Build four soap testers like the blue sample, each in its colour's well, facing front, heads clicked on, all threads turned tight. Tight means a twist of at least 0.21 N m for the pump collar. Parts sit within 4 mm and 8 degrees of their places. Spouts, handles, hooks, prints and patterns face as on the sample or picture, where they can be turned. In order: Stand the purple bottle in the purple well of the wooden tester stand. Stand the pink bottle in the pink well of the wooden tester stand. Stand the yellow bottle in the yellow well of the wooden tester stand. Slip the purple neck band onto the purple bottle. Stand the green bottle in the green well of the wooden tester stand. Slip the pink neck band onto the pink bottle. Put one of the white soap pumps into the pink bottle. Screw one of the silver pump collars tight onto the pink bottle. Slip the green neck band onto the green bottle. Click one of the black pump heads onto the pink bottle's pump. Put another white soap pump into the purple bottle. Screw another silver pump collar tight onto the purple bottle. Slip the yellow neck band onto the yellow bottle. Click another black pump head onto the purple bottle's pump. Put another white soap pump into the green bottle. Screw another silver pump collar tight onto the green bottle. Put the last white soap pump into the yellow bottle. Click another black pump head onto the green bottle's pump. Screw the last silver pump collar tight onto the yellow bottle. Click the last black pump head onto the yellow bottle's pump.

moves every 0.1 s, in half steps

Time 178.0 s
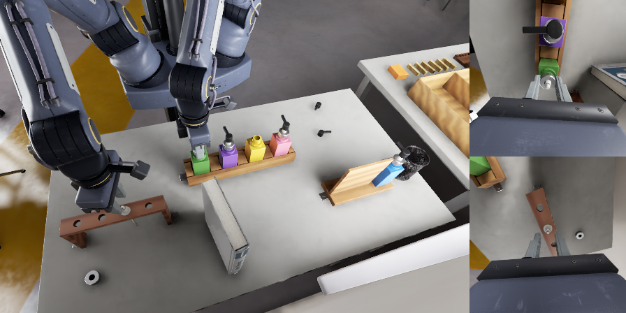C556 R444636305500600500505500400028e415538366 L484645348500600500518500402031e497540410

L501502503500618500500
L501504503500618500500
L501504503500618500500
L501504503500616500500
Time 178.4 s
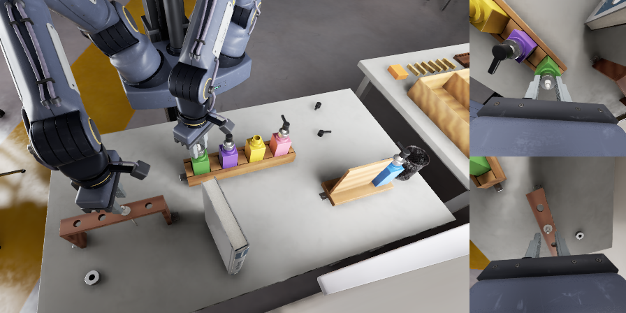C556 R444636305500600500505500400028e415538366 L484645348500600500436500423031e506540408

L501504503502618501500
L501504503502620501500
L501504503500618500500e546518485
L501504503500618500500
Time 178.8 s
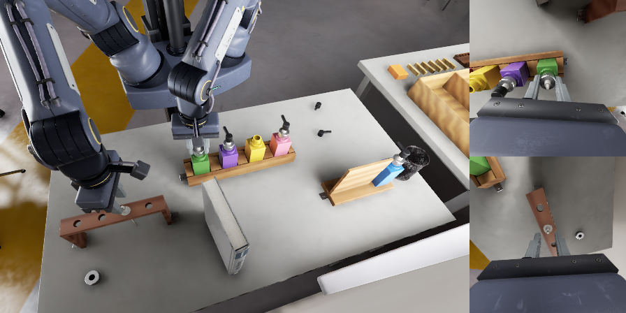C556 R444636305500600500505500400028e415538366 L484645348501600500400501502031e516543405

L501504503500616500500
L501504503500618500500
L501504503500620500500
L501504503502616501500
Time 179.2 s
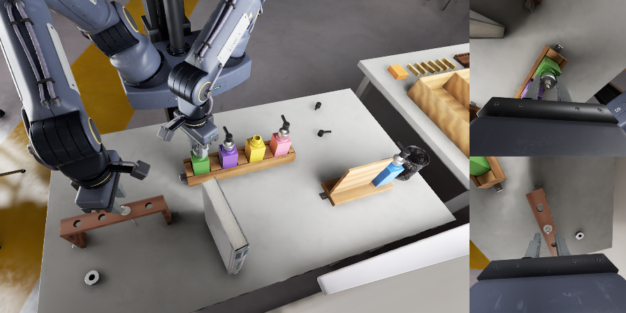C556 R444636305500600500505500400028e415538367 L484645348500600500437500578031e523546403

L501504503502618501500
L501504503500620500500
L501504503500620500500
L501504503500618500500
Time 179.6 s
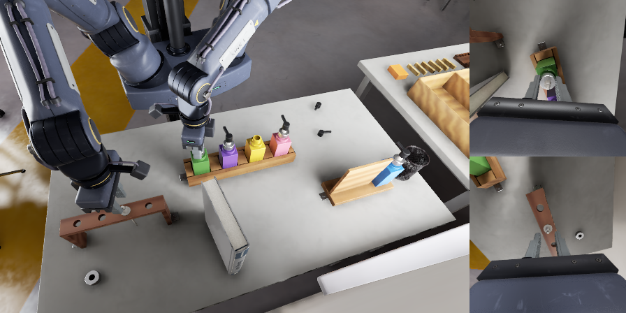C556 R444636305500600500505500400028e415538367 L484646348500600500521500598031e530551401

L501504503500618500500
L501504503500616500500
L501504503500620500500e530534486
L501504503502618501500
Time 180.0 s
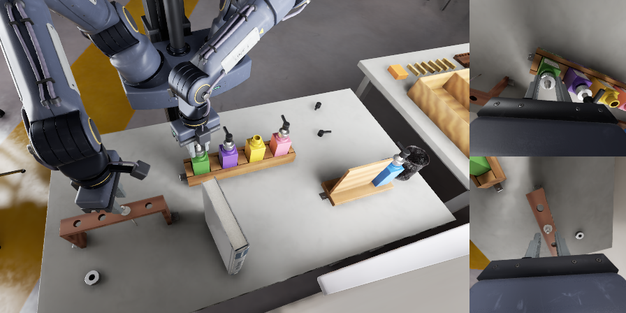C556 R444636305500600500505500400028e415538367 L484646348500600500589500547031e536556399

L501504503502610501500
L501504503500570500500
L501502503500526500500
hold
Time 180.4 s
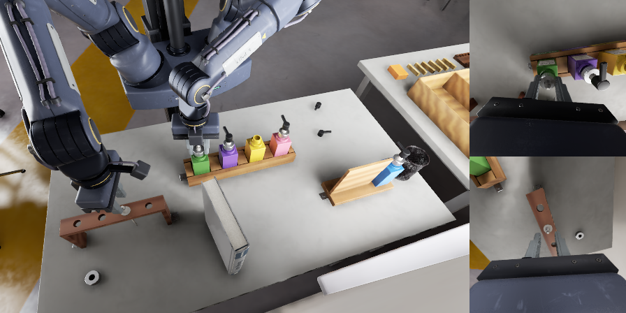C556 R444636305500600500505500400028e415538367 L484646348500600500600500506031e539560398

hold
L501502503500500500510
L501502503500500500508
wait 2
L501502503
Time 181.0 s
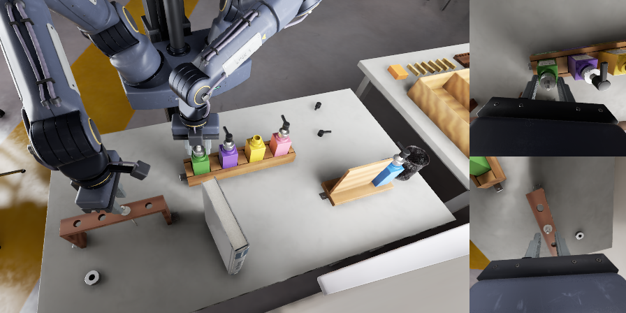C556 R444636305500600500505500400028e415538367 L484646348500600500600500506039e539560397

hold
L501498503500490500500
L501496503500450500500
L501494503500408500500
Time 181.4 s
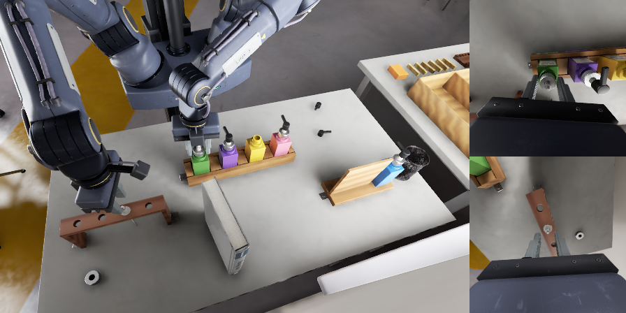C556 R444636305500600500505500400028e415538367 L484646348500600501599500514039e538559398

L499494502500388500500
L501496503500380500500
L501498503498380499500e478478507
L501498503498384499500
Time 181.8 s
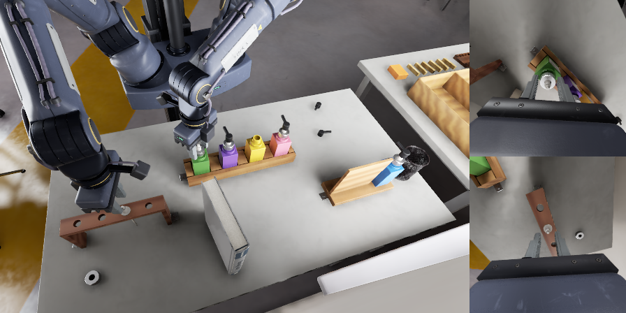C556 R444636305500600500505500400028e415538367 L484646348500600500546500589039e533553400

L501498503500382500500
R501498503 L501498503500384500500
L501498503500384500500
L501498503500382500500
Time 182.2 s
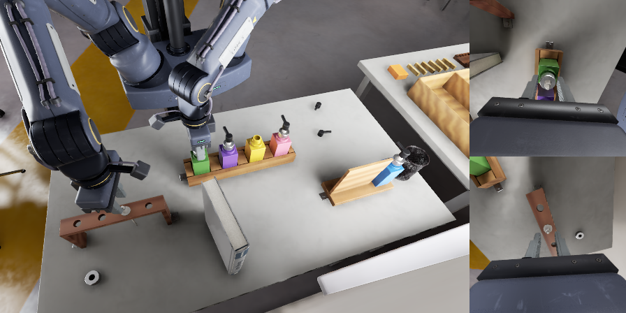C556 R444636305500600500505500400028e415538366 L485645348500600500460500592039e527548402

L501498503500384500500
L501498503500380500500
L501498503500380500500
L501500503500384500500
